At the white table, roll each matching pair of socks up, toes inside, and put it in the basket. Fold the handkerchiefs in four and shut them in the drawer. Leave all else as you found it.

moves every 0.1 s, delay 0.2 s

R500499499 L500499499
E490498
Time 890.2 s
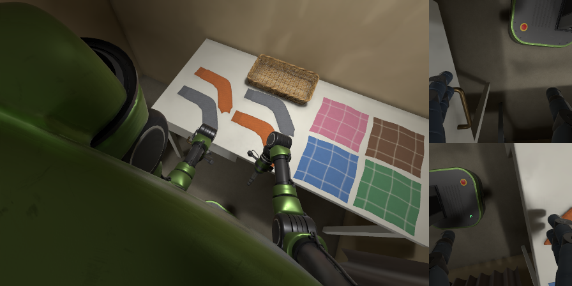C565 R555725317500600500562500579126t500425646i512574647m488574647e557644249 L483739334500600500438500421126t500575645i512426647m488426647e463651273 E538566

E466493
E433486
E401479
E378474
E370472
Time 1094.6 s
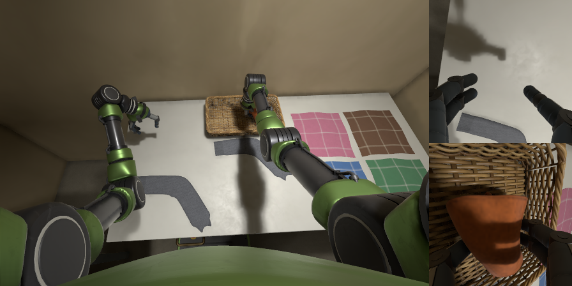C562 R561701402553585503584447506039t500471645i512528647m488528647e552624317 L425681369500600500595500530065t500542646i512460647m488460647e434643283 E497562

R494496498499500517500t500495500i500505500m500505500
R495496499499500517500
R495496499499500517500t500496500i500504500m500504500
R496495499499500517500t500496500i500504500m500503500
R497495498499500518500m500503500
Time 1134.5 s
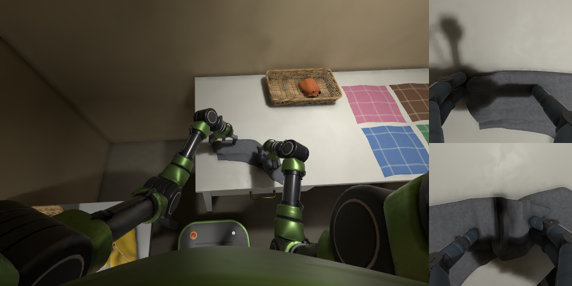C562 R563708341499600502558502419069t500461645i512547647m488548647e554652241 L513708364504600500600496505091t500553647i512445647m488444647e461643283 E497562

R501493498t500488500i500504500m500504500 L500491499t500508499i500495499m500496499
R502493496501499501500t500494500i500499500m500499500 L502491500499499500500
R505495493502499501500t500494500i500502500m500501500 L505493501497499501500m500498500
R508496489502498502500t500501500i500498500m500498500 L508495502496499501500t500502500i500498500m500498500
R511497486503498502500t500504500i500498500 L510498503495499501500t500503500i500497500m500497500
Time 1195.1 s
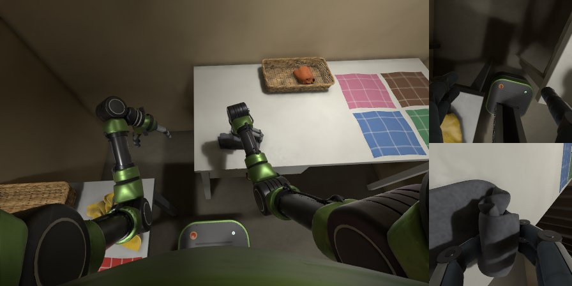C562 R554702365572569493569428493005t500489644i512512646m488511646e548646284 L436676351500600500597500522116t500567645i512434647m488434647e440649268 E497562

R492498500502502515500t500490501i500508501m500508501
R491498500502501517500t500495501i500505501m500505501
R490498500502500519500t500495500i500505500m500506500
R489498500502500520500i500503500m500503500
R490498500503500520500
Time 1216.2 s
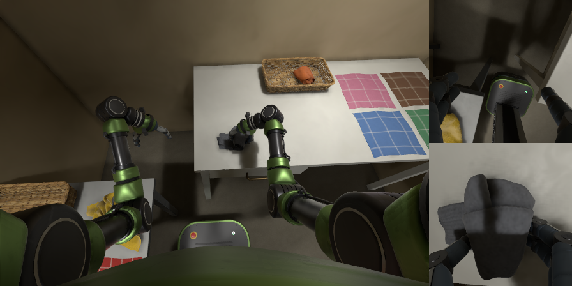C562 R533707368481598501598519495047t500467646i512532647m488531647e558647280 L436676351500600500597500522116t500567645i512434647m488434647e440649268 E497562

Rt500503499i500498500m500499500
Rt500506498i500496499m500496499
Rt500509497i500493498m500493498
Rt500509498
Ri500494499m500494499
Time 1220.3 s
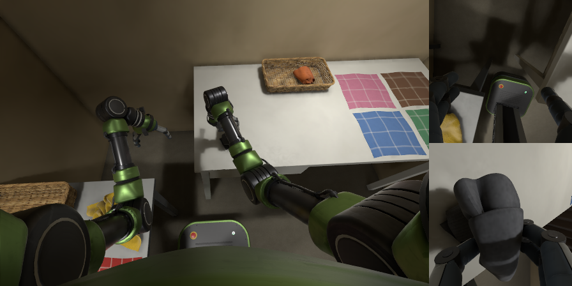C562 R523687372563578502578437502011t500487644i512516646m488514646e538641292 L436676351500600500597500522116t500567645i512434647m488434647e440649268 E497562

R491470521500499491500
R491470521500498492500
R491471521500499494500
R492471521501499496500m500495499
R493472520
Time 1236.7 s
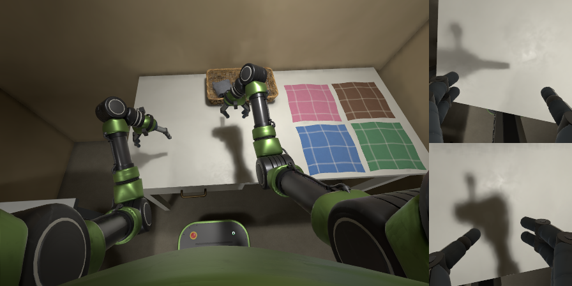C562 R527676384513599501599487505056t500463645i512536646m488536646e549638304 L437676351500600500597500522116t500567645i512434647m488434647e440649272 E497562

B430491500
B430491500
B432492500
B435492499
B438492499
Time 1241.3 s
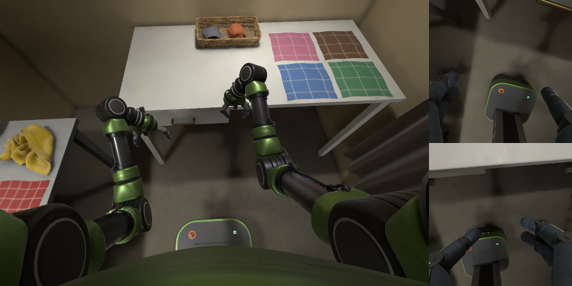C562 R527676384513599501599487505056t500463645i512536646m488536646e549637301 L437676351500600500597500522116t500567645i512434647m488434647e440649268 E497562

L502501501502503502500
L504503503503506503500t500499500i500501500m500501500
L506506505504509505500t500498500
L507508507505513507500t500493501i500505501m500505501
L509509508506515509500t500496500i500504500m500504500
L509509509507516510500t500496500i500505500m500505500
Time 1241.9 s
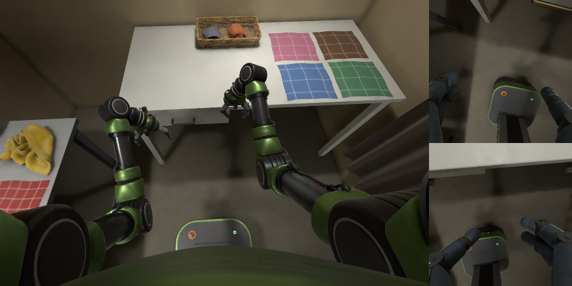C562 R527676384513599501599487505056t500463645i512536646m488536646e549637301 L437677352497600503599503516115t500567646i512435647m488435647e441649268 E497562

L509510509507516510500t500496500i500504500m500504500
L509510510508516509500t500496500i500504500m500504500
L510510510508516509500t500496500i500505500m500504500
L509510510508517509500t500496500m500505500
L509510509507517510500t500496500i500505500
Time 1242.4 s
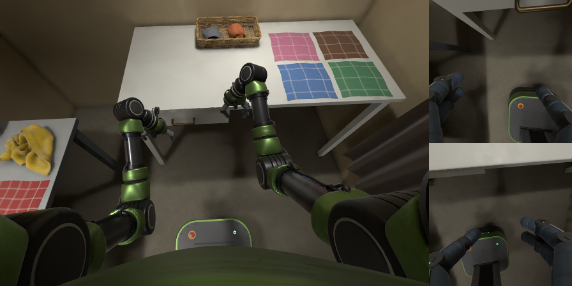C562 R527676384513599501599487505056t500463645i512536646m488536646e549637301 L441682357485598515598517493101t500560646i512441647m488441647e443649267 E497562

L509510509507517510500t500495500i500505500m500505500
L509510509507516509500i500505500m500504500
L509510509507516509500t500495500i500505500m500505500
L509510509508516509500t500496500i500505500m500504500
L509511510508517510500t500495500i500505500m500505500
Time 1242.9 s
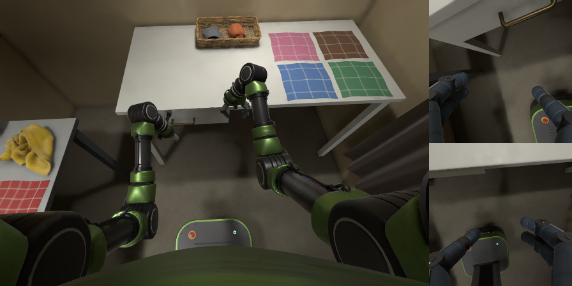C562 R527676384513599501599487505056t500463645i512536646m488536646e549637301 L445686362477592531590533471088t500553646i512448647m488447647e446650266 E497562

L509511510508517510500t500496500i500505500m500505500
L509510510507516509500t500495500i500505500m500505500
L508510509507516509500t500496500i500505500m500505500
L508510509507516509500t500495500i500505500m500505500
L508511509507517510500t500495500i500505500m500505500
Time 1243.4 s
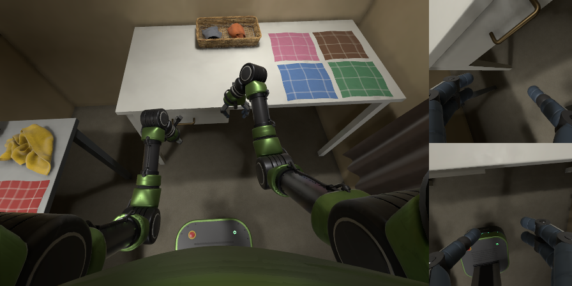C562 R527676384513599501599487505056t500463645i512536646m488536646e549637301 L449691367474584548574550454075t500547646i512455647m488454647e447650263 E497562

L509510509508517510500t500495500i500505500m500506500
L509511509508516509500t500495500i500505500m500505500
L508510509507516509500t500494500i500505500m500506500
L508510510507516509500i500505500m500505500
L508511510507517510500t500494500i500506500m500506500
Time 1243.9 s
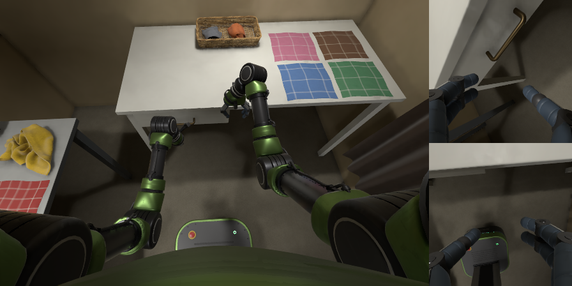C562 R527676384513599501599487505056t500463645i512536646m488536646e549637301 L452696372476573564552565444061t500540646i512462647m488461647e448651261 E497562

L508511510508517510500t500495500i500505500m500505500
L508511509507517509500t500495500i500505500m500505500
L507510509507516509500t500495500i500505500m500505500
L507510509507516509500t500497499i500502499m500502499
L506509508507514508500t500493498i500505499m500505499
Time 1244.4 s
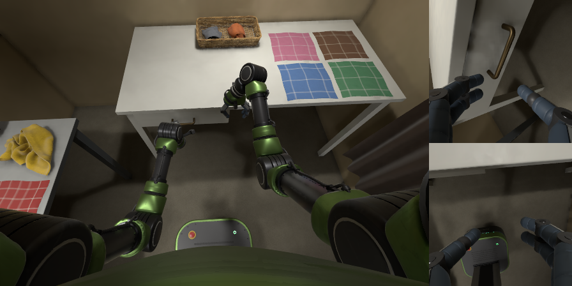C562 R527676384513599501599487505056t500463645i512536646m488536646e549637301 L456701378485563576526577442046t500532646i512469647m488469647e448651259 E497562

L505507507506512507500t500495500i500505500m500505500
L504505505504508505500
L503502503502505503500t500497501i500504501m500504501
Lt500496499i500503499m500503499
Lt500490497i500508498m500508498
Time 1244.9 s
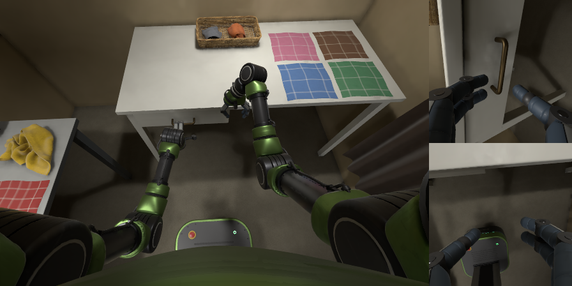C562 R527676384513599501599487505056t500463645i512536646m488536646e549637301 L459705382494554584505584446033t500525645i512475646m488475647e449651259 E497562

Lt500497499i500503499m500503499
Lt500502501i500499501m500500501
hold
hold
Lm500499500
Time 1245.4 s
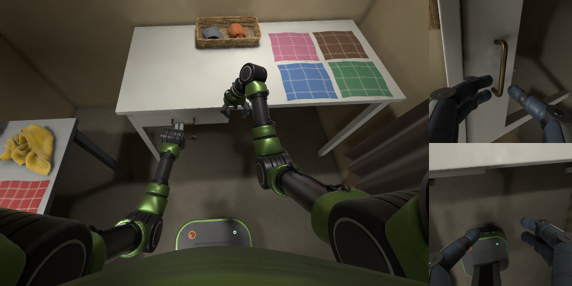C562 R527676384513599501599487505056t500463645i512536646m488536646e549637301 L459705382495553584503585447022t500520644i512480646m488480646e449651259 E497562

L500500500
L500502503
L499504506
L499507510
L499510514
L500511519
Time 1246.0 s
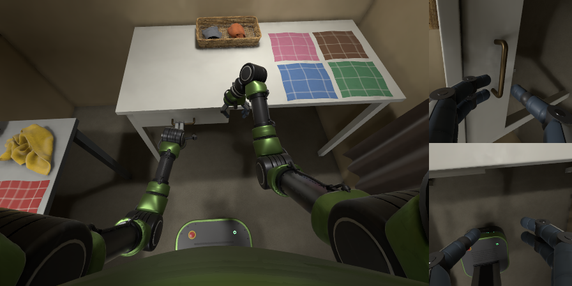C562 R527676384513599501599487505056t500463645i512536646m488536646e549637301 L459706383495553584503585447028t500523645i512478647m488478647e449651261 E497562

L500513521
L500513521
L499513520
L499511517
L500508513
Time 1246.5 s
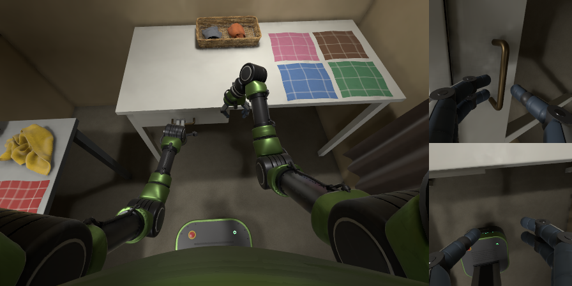C562 R527676384513599501599487505056t500463645i512536646m488536646e549637301 L459712392495553585503585447028t500523645i512478647m488478647e450649270 E497562

L500505509
L500503505
hold
hold
hold
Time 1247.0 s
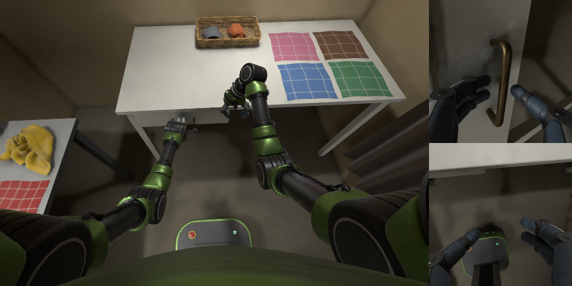C562 R527676384513599501599487505056t500463645i512536646m488536646e549637301 L459715398495553584503585447028t500523645i512478647m488478647e451646277 E497562

hold
hold
L501499499
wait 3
Lt500495500i500505500m500505500
hold
Lt500495500i500505500m500505500
Lt500495500i500505500m500505500
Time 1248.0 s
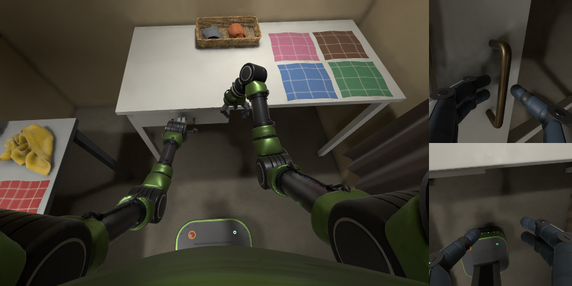C562 R527676384513599501599487505056t500463645i512536646m488536646e549637301 L459716398495553584503585447026t500522645i512479647m488479647e451646278 E497562

Lt500495500i500505500m500505500
Lt500495500i500505500m500505500
Lt500495500i500505500m500505500
Lt500495500i500505500m500505500
Lt500499500i500505500m500505500
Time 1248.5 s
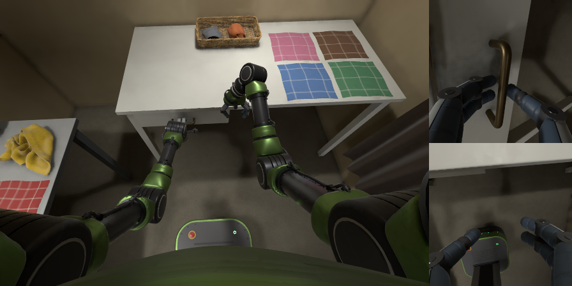C562 R527676384513599501599487505056t500463645i512536646m488536646e549637301 L459716398495553584503585447010t500514645i512486647m488486647e451646278 E497562

Lt500501500i500506500m500505500
Li500506500m500505500
Lt500494498i500503499m500502499
Lt500482492i500510494m500510494
Lt500472485i500518489m500518490
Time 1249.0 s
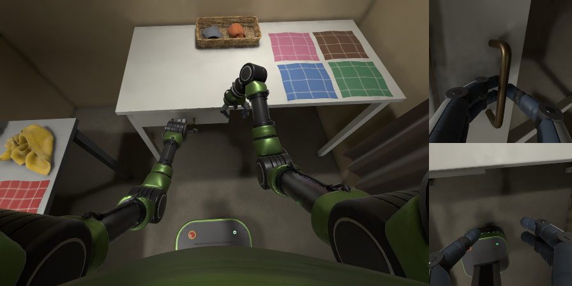C562 R527676384513599501599487505056t500463645i512536646m488536646e549637301 L459716398495553584503585447003t500513646i512493647m488493647e451646278 E497562

Lt500471482i500521487m500521488
Li500521487m500521488
Lt500476485i500520489m500519489
hold
L501494495i500518490
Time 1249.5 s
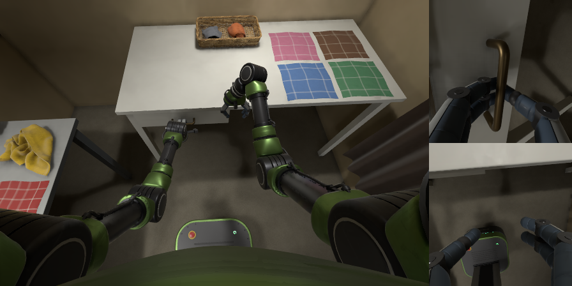C562 R527676383513599501599487505056t500463645i512536646m488536646e549637300 L459717398495554584503584446000t500505643i512497644m488498644e451646277 E497562

L501494492
L501494489
L501494485
L501494481
L502494475
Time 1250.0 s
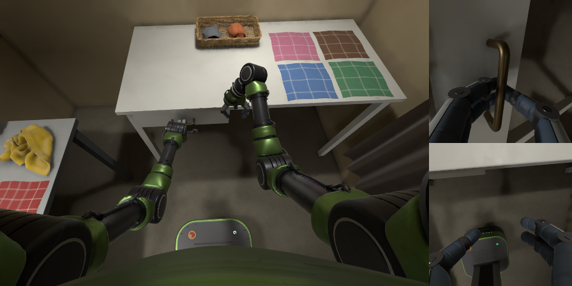C562 R527676383513599501599487505056t500463645i512536646m488536646e549637299 L459717397495554584503584446000t500505643i512498644m488498644e451646276 E497562

L502494470
L502494464
L502494460
L502494458
L503494457
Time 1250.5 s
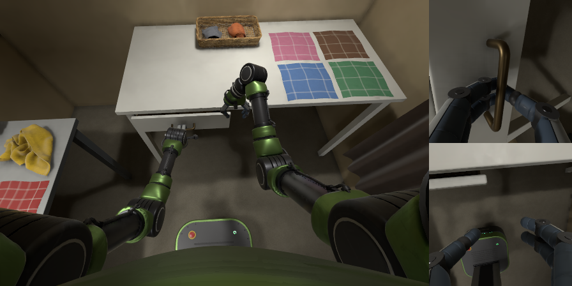C562 R527676383513599501599487505056t500463645i512536646m488536646e549638299 L460717387495554584503584446000t500505643i512498644m488498644e450649266 E497562

L503494457
L502494456
L502494456
L502494456
L502494456t500476484m500517490
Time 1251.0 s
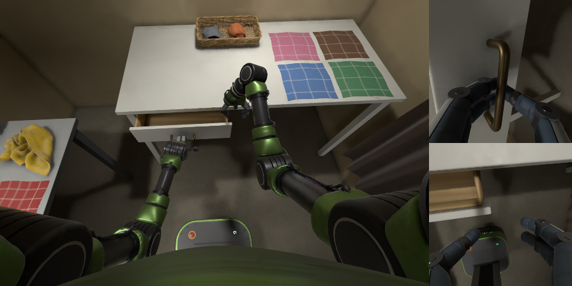C562 R527676383513599501599487505056t500463645i512536646m488536646e549637300 L461717371495554584503584446000t500505643i512498644m488498644e448652250 E497562

L502494457
L502494457
L502494459
L502494463
L501494470
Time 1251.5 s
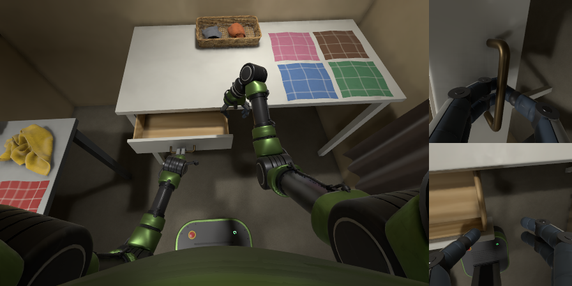C562 R527676384513599501599487505056t500463645i512536646m488536646e549637300 L462717354495554584503584446000t500505643i512498644m488498644e444652234 E497562

L501494479
L500494486
hold
hold
hold
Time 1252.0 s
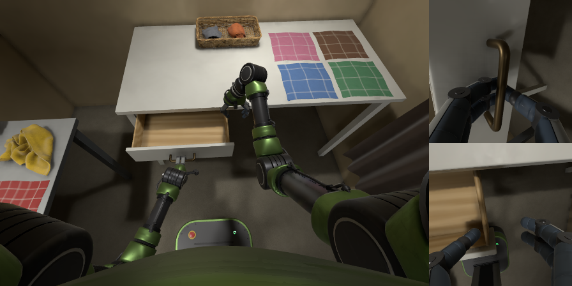C562 R527676384513599501599487505056t500463645i512536646m488536646e549637300 L462717344495554584503584446000t500505643i512498644m488498644e441650225 E497562

L500496490
L500497486
L500497482
L500497482
L500497486
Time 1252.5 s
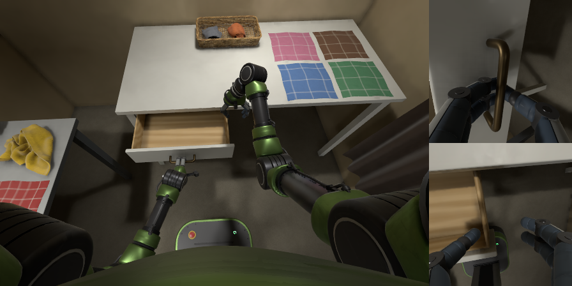C562 R527676384513599501599487505056t500463645i512536646m488536646e549637300 L462717342495553584503585447000t500505643i512498644m488498644e441650224 E497562

hold
hold
hold
L500496490
L500496486
L500496482
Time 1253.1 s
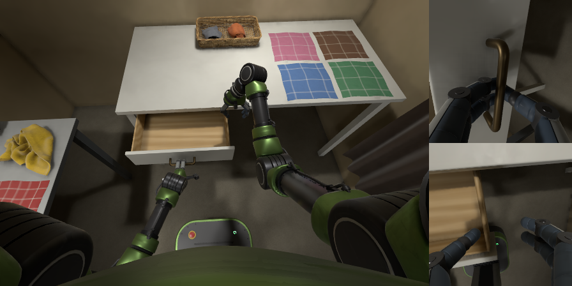C562 R527676384513599501599487505056t500463645i512536646m488536646e549637300 L463717339495553584503585447000t500504642i512498644m488498644e439649222 E497562

L500497482
L500497486
hold
hold
hold
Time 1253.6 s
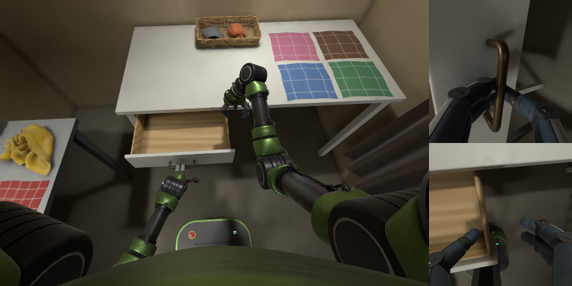C562 R527676384513599501599487505056t500463645i512536646m488536646e549637300 L463717335495553584503585447000t500504642i512498644m488498644e438648219 E497562

L500496490
L500496486
L500496482
L500496482t500477486
L500496486
hold
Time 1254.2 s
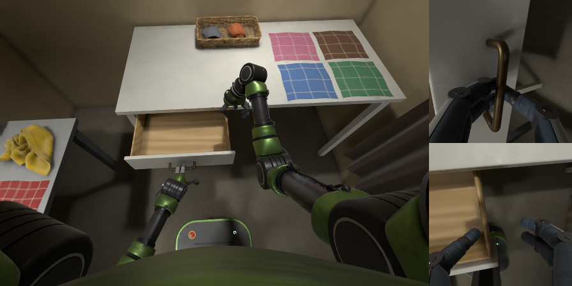C562 R527676384513599501599487505056t500463645i512536646m488536646e549637300 L463717332495553584503585447000t500504642i512498644m488498644e436648217 E497562

hold
hold
L500497490
L500497485
L500496482
L500496482
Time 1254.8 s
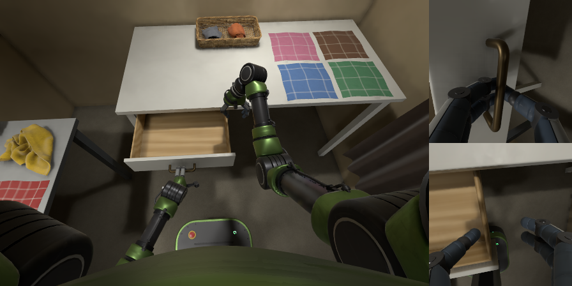C562 R527676384513599501599487505056t500463645i512536646m488536646e549637300 L463717330495553584503585447000t500504642i512498644m488498644e435647215 E497562

L500496486
hold
hold
hold
L500497490
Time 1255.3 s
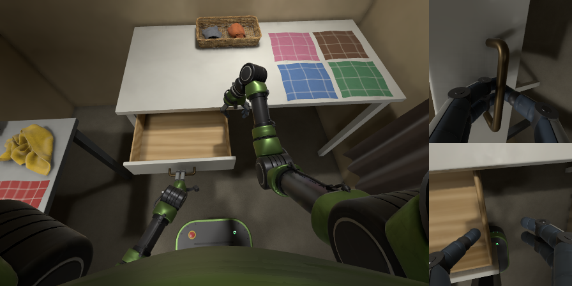C562 R527676384513599501599487505056t500463645i512536646m488536646e549637300 L463717326495553584503585447000t500504643i512498644m488498644e433646212 E497562

L500497486
L500497482
L500496482
L500496486
hold
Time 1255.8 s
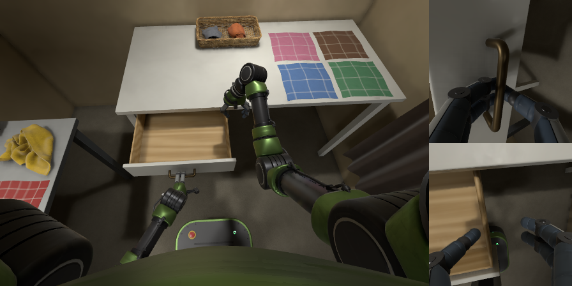C562 R527676384513599501599487505056t500463645i512536646m488536646e549637301 L464717323495553584503585447000t500504642i512498644m488498644e431645211 E497562

hold
hold
L500497490
L500497485
L500497482i500519489m500518489
L500496482
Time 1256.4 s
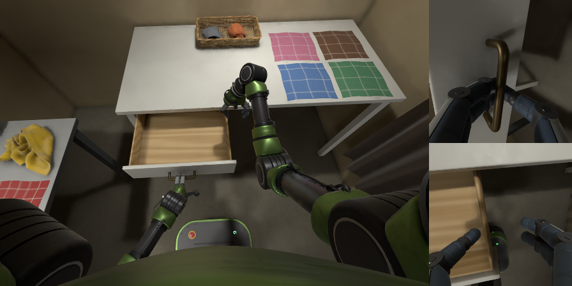C562 R527676384513599501599487505056t500463645i512536646m488536646e549637300 L464717321495553584503585447000t500504642i512498644m488498644e429644210 E497562

L500497486
hold
hold
hold
L499496496t500483490i500514492m500514492
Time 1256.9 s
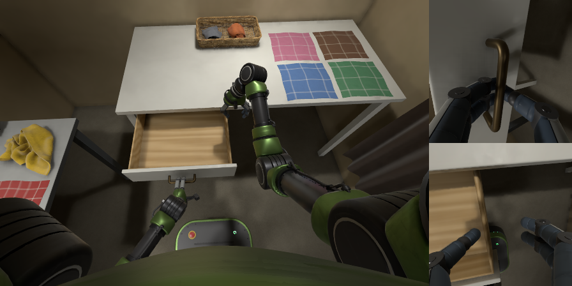C562 R527676384513599501599487505056t500463645i512536646m488536646e549637301 L464717317495553584503585447000t500504642i512498644m488498644e426643208 E497562

L500495498t500494497i500505498m500505498
Lt500501500i500499500m500499500
L500495498t500502500i500498500m500498500
Lt500502500i500496500m500496500
Lt500502499i500496500m500496500
Lt500504500i500492501m500492501
Lt500506500i500493501m500492501
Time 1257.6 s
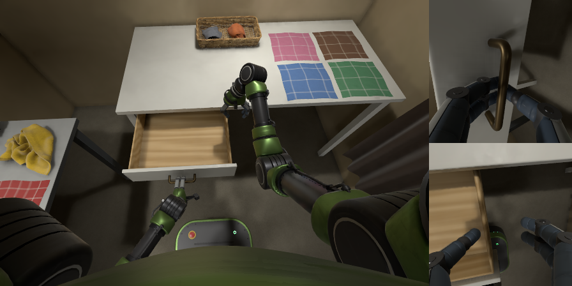C562 R527676384513599501599487505056t500463645i512536646m488536646e549637301 L464716318495553584503585447000t500509644i512496645m488496645e426643209 E497562

Lt500506501i500494501m500494501
Lt500508501i500494501m500494501
Lt500503501i500495501m500495501
Lt500504501i500493501m500493501
Li500495500
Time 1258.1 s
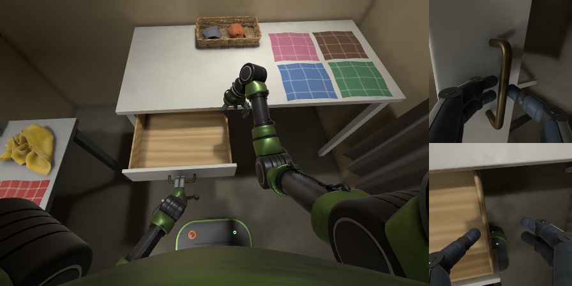C562 R527676384513599501599487505056t500463645i512536646m488536646e549637301 L464716317495553584503585447013t500517645i512487646m488487646e426643209 E497562

hold
hold
Lt500504500i500496500m500496500
Lm500497500
hold
Lt500501500
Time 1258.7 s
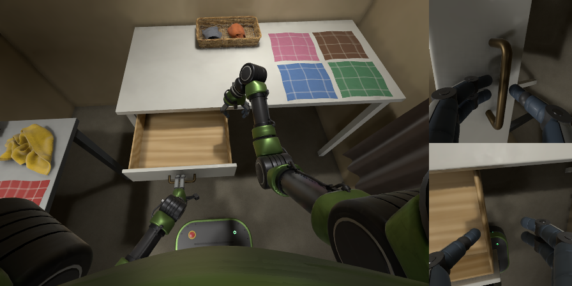C562 R527676384513599501599487505056t500463645i512536646m488536646e549637301 L464716317495553584503585447024t500521646i512480646m488480647e426643209 E497562

Lt500503500i500497500m500496500
Li500497500
Lm500497500
hold
hold
L500499499
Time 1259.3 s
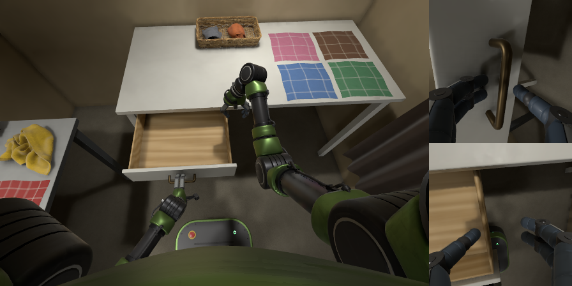C562 R527676384513599501599487505056t500463645i512536646m488536646e549637301 L464716317495553584503585447036t500527646i512474647m488474647e426643209 E497562

L500498497
L500496493
L501493488
L501489483
L502486480
L501487480
L501490483
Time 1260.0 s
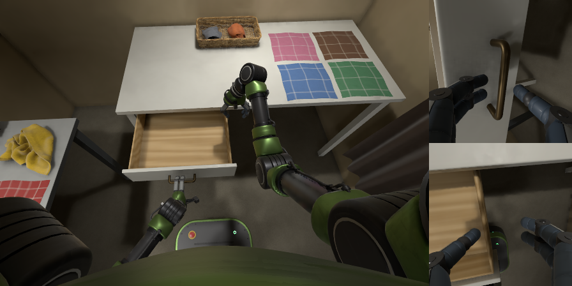C562 R527676384513599501599487505056t500463645i512536646m488536646e549637301 L464713313495554584503584447036t500527646i512474647m488474647e423641207 E497562

L501493489
L501496494
hold
L500499498
hold
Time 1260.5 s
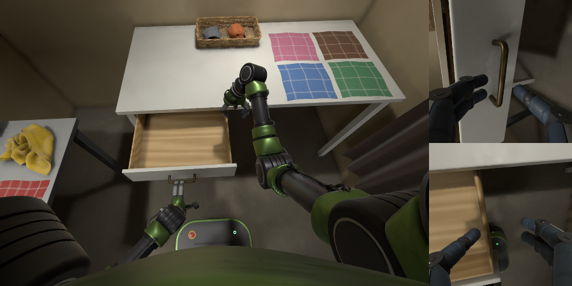C562 R527676385513599501599487505056t500463645i512536646m488536646e549637302 L464710308495553584503585447036t500527646i512474647m488474647e415638206 E497562

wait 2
R500498499 L501498499
R500493499e500493501 L501493499e500494500
R500486499e500486501 L500487500e500487500
R500478499e500479501 L500479500e501479500
R501473499e500475501 L500473499e500476500
R501469499e500474502 L501468499e499474499
